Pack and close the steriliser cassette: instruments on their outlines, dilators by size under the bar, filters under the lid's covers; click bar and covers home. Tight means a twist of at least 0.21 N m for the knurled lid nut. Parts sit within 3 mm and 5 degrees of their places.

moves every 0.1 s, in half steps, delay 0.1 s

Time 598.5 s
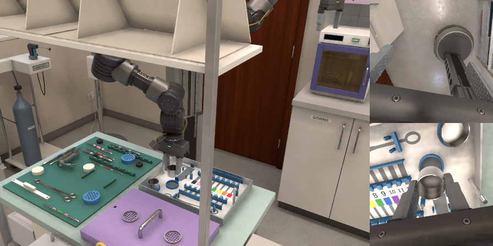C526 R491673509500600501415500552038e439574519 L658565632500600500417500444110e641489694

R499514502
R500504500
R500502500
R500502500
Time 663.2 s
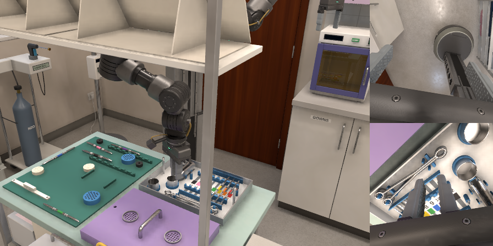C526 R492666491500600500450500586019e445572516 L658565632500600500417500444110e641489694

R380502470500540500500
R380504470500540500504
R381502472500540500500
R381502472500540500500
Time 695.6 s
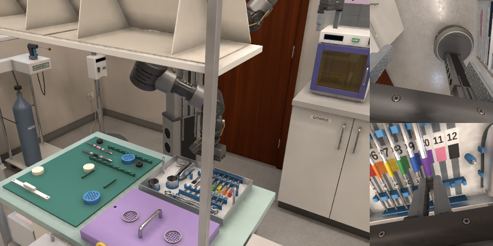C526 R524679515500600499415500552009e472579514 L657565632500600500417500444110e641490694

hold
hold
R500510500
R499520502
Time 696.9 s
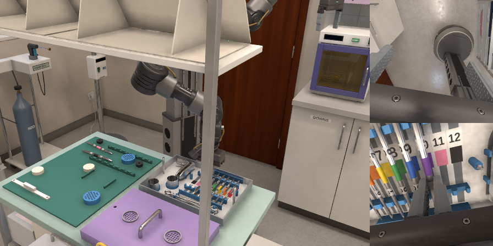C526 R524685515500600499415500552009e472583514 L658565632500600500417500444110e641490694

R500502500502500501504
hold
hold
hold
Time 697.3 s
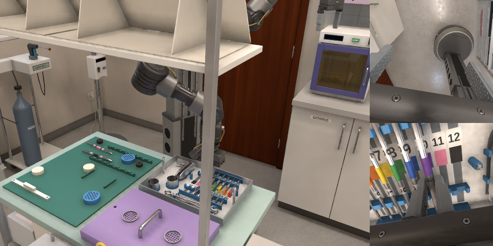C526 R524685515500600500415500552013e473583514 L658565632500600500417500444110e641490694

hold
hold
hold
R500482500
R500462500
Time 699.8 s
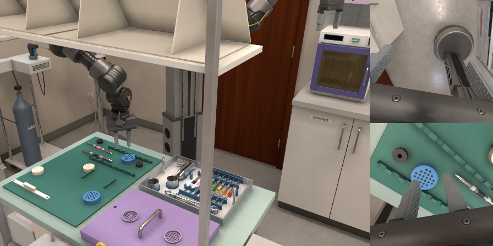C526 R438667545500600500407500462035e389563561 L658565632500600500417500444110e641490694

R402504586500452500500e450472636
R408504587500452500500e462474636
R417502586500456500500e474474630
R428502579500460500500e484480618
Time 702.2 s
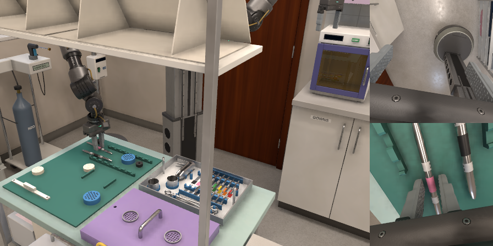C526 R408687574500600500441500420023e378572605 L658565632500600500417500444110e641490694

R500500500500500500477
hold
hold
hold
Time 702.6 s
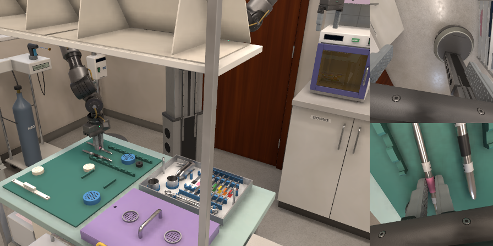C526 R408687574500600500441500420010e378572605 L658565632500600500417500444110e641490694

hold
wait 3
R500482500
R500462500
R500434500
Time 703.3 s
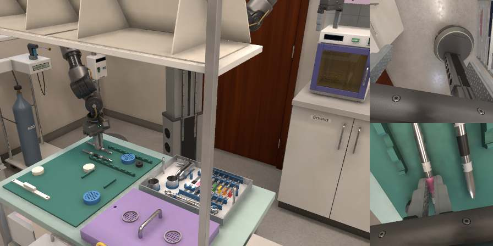C526 R408685574500600500441500420010e378571605 L657565632500600500417500444110e641490694

R503414499500502500500e499434512
R517406483500510500500e501436496
R533412462499520502500e502450465
R555444434500532500500e506480414
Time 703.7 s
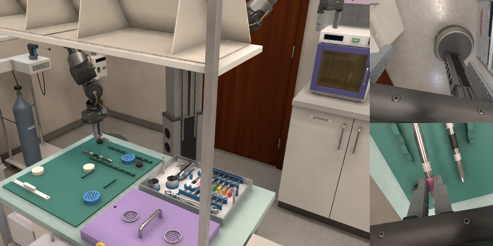C526 R409669572500600500438500422010e377560607 L657565632500600500417500444110e641490694

R572478416500542500500e513506378
R586498406500548500500e525524354
R591502410500548500500e533528353
R595500415500548500500e545528356
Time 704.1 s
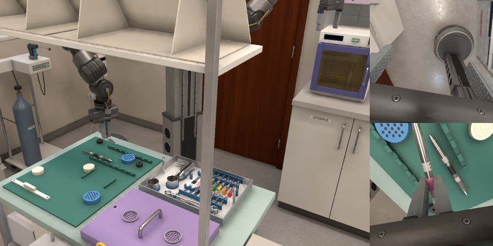C526 R423665557500600500419500441010e379558587 L658565632500600500417500444110e641490694

R598498422500548500500e558524360
R603498425500548500500
R605498432500548500500
R610498435498548499500
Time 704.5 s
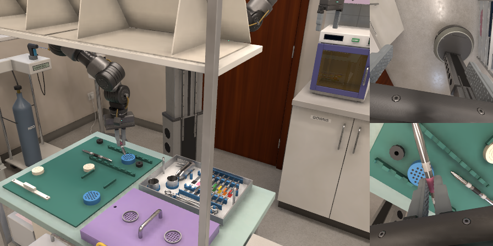C526 R441665542500600500405500469010e389563560 L658565632500600500417500444110e641490694

R612500443498546499500
R614500450500546500500e604510392
R617498457500546500500e612508400
R618496460499544502500
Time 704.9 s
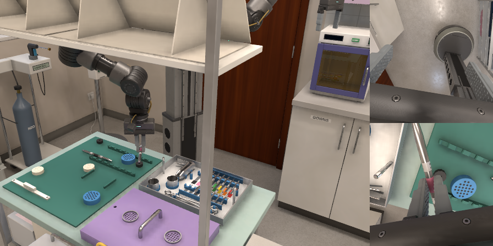C526 R462665531500600500400500499010e406567539 L657565632500600500417500444110e641490694

R620498464500542500500
R621500462500538500500
R620500459498536499500
R619498458498534499500
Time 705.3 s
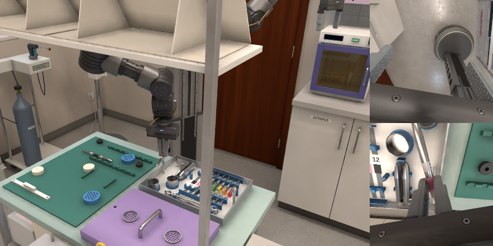C526 R485665524500600500403500526010e428568523 L658565632500600500417500444110e641490694

R614500457498532499500e617502461
R616506456500530500500
R609518458500528500500
R580544468500520500500
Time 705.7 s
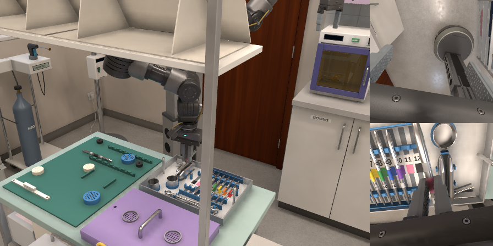C526 R507666515499600500411500545010e450569515 L658565632500600500417500444110e641490694

R548566480498512499500
R518568491
R502550497498502499500
R497528501
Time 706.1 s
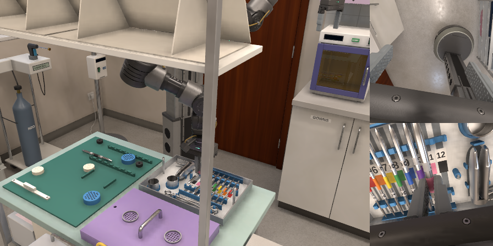C526 R516677511500600500415500552010e463577513 L658565632500600500417500444110e641490694

R496510502
hold
hold
hold
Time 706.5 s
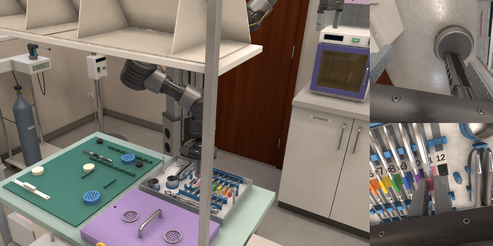C526 R516679512500600499415500552010e464579514 L658565632500600500417500444110e641490694

R498508499
R498518499
R500524500
R499524502
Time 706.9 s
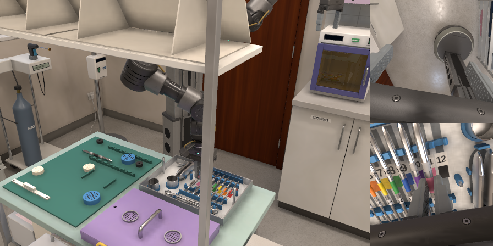C526 R516681511500600499415500552010e464580514 L658565632500600500417500444110e641490694

R500518500
R500512500
hold
hold
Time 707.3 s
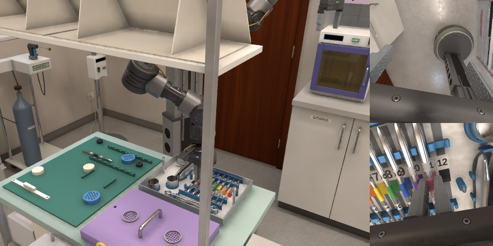C526 R516684511500600499415500552010e465582514 L658565632500600500417500444110e641490694

hold
hold
R499500502500500500510
R499500502500500500505
hold
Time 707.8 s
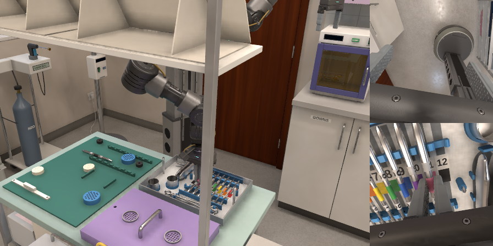C526 R516684512500600500415500552012e465582514 L658565632500600500417500444110e641490694

hold
hold
hold
R501484498
R500462500e499472494
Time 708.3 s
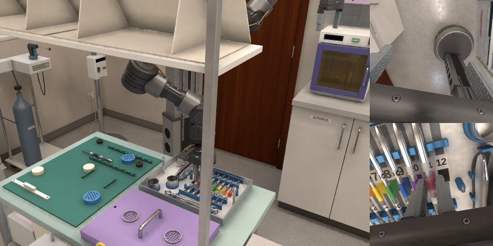C526 R516684512500600499415500552015e465582514 L658565632500600500417500444110e641490694

R499430502500502500500
R488412506500506500500
R456418518500518500500
R421438533500530500503
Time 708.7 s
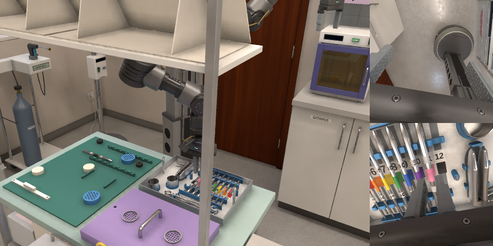C526 R515674512500600499416500554015e462575513 L658565632500600500417500444110e641490694

R392468544502540501500
R381490549502546501505
R379504553502548501500
R379504553500548500500e383492546
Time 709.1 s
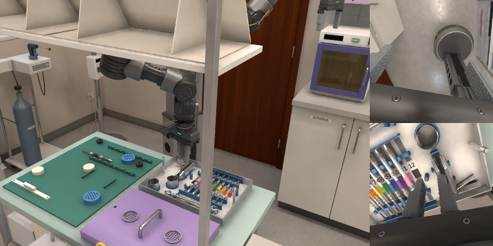C526 R498665519500600499430500571020e444571517 L658565632500600500417500444110e641490694

R382502552500546500500
R383502553500546500504
R382504555502546501500
R380504554502548501500
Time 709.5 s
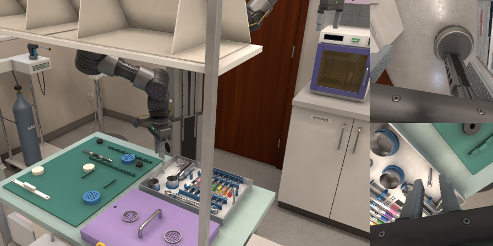C526 R476666529500600499455501590024e422570527 L658565632500600500417500444110e641490694

R380504551500548500500
R380504551500546500504
R379502553500546500500
R382502552500546500500
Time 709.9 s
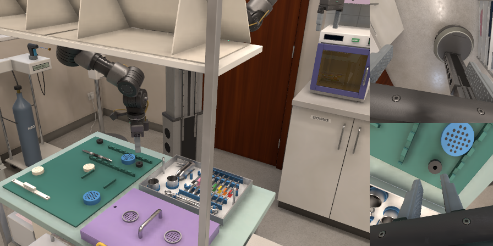C526 R453667539499600500485500599028e401567544 L657565632500600500417500444110e641490694

R382502552500548500500e422464628
R382502552501548498504e430466629
R384502552501546498500e445464630
R382502552500546500500e456466627
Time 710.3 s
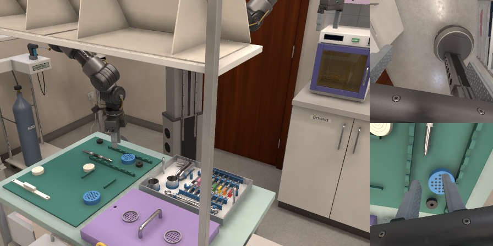C526 R431667549500600500516500599032e386560568 L658565632500600500417500444110e641490694

R389502548500544500500
R403502542500540500500
R424502533500530500500
R448502523499520502503
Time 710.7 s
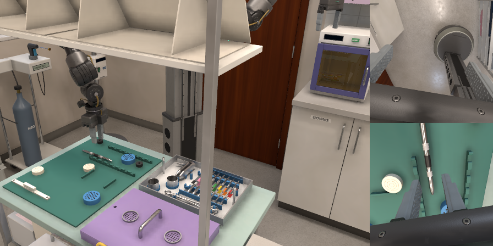C526 R410668558500600500544500590032e379554590 L657565632500600500417500444110e641489694

R473500511
R491500503500504500500
hold
hold
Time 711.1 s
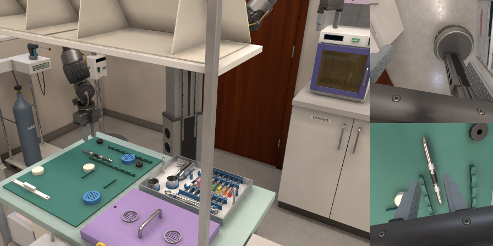C526 R403668562500600500552500586035e378553596 L658565632500600500417500444110e641489694

hold
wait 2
R500512500500498500485
R500526500
R498548499500496500500e501532477
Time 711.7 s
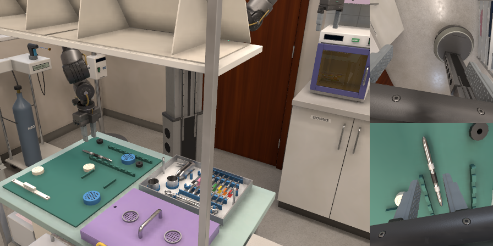C526 R403668562500600500552500586035e378553595 L658565632500600500417500444110e641489694

R499560497e502538472
R499566497e503542468
R498562499500498500500e505536467
R500550500e505530472 Le498500499
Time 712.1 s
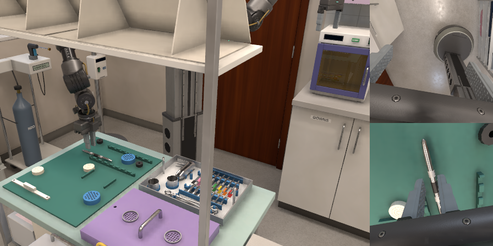C526 R403679561500600500550500586020e379559590 L658565632500600500417500444110e641490694

R501536503
R502518501
hold
hold
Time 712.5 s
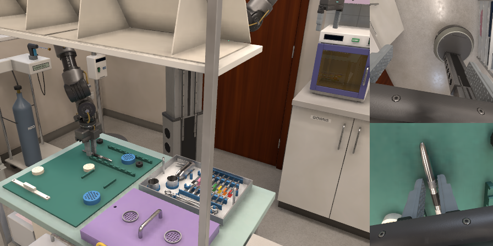C526 R403687561500600500550500587020e380564586 L658565632500600500417500444110e641490694

R500498500500500500480
hold
hold
hold
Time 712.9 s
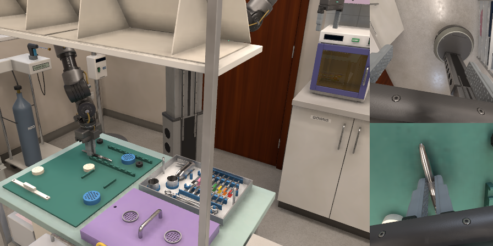C526 R402687561500600500550500587011e380564586 L658565632500600500417500444110e641490694

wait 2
R501484498
R501464498
R500434500
R504412501500498500500
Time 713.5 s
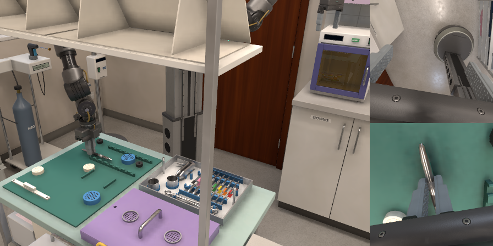C526 R403684561500600500550500587011e379562587 L657565632500600500417500444110e641490694

R527404489500490500500e497454529
R553412476500478500500
R584444459500466500500
R602474447500456500500
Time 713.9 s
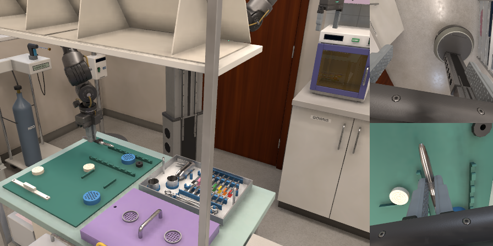C526 R407667559500600500544500590011e379554592 L657565632500600500417500444110e641490694

R614496440500452500500
R614500440500452500500
R613500445500452500500
R614498447500452500500
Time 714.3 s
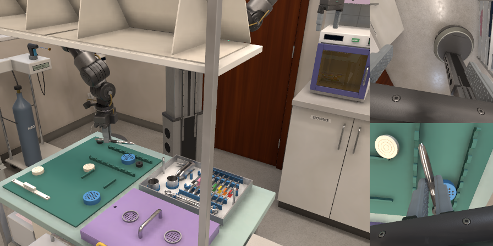C526 R427664549500600500516500599011e384557572 L658565632500600500417500444110e641490694

R615498446500452500500
R616500444500454500500
R615500443500454500500
R613500445500452500500e596528399
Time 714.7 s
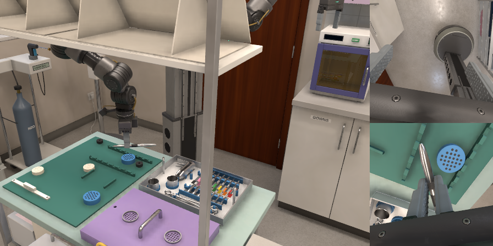C526 R448664538500600500485500599011e397565549 L658565632500600500417500444110e641490694

R613500445500452500500
R613498442498452499500
R612498446501454498500
R613498445499454497500
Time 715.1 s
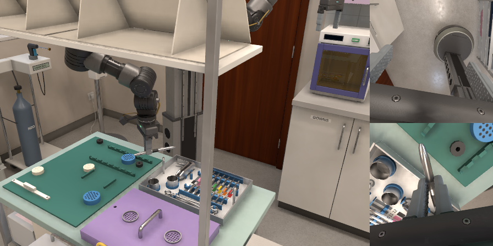C526 R470664527500600500455500589011e415570531 L658565632500600500417500444110e641490694

R613498445498452499500
R613500445498452499500
R611508445500454500500e616504456
R603518449500458500500
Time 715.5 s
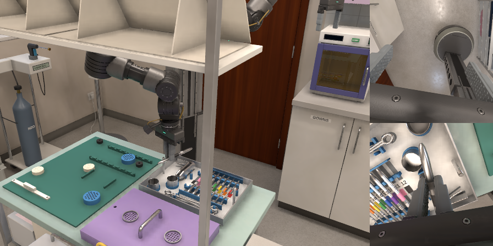C526 R491664517500600500430500571011e435572520 L658565632500600500417500444110e641490694

R577544463498468499500
R549566478498480499500
R518568491
R502550497
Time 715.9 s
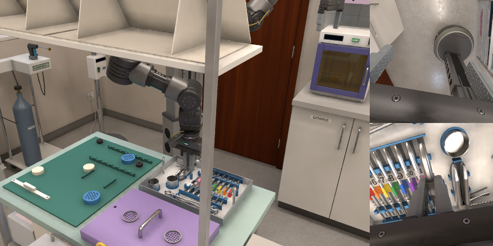C526 R507672509500600500416500554011e453576515 L658565632500600500417500444110e641489694

R496528499
hold
R499500502500500500500
hold
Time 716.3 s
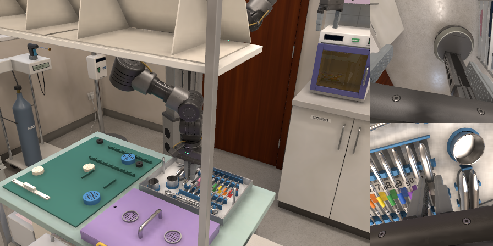C526 R507679508500600500415500553011e455580515 L657565632500600500417500444110e641489694

hold
R500508500
R500518500
R499524502
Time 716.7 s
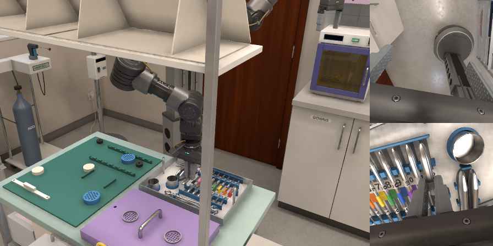C526 R507679508500600500415500553011e455580515 L658565632500600500417500444110e641489694

R500522500
R500518500
R502512501
hold
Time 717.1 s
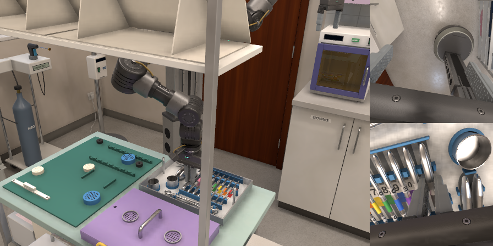C526 R507683508500600500415500553011e456583516 L658565632500600500417500444110e641489694

R499500502
hold
hold
R500500500500500500510
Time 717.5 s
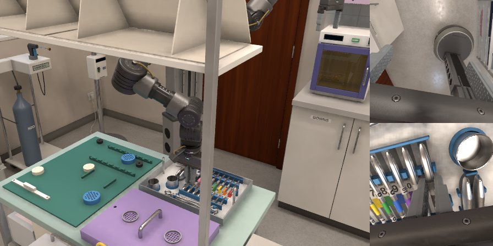C526 R508684508500600500415500553011e456583516 L658565632500600500417500444110e641489694

R500500500500500500505
hold
hold
hold
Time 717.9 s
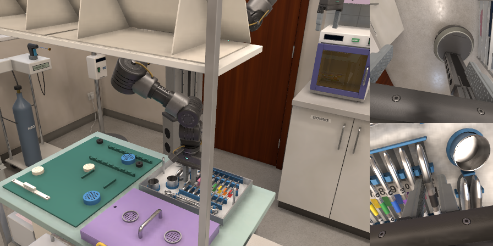C526 R507684509500600500415500553020e456583516 L657565632500600500417500444110e641489694

hold
hold
hold
R502484501
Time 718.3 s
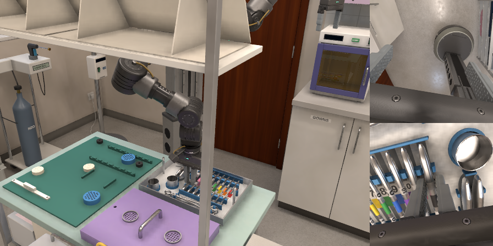C526 R507684509500600500415500553016e456583516 L658565632500600500417500444110e641489694

R500462500
R498432499
R487414498500504500500e475446495
R455418498500514500500
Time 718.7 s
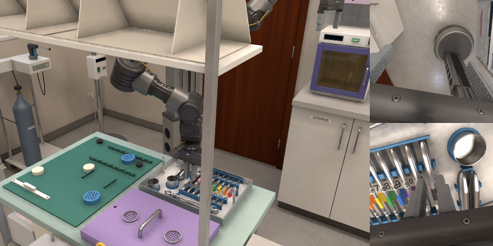C526 R507678508500600500415500553016e454580515 L658565632500600500417500444110e641489694

R416438495502526501503
R385468494502534501500
R376488490500538500504
R370502491500540500500
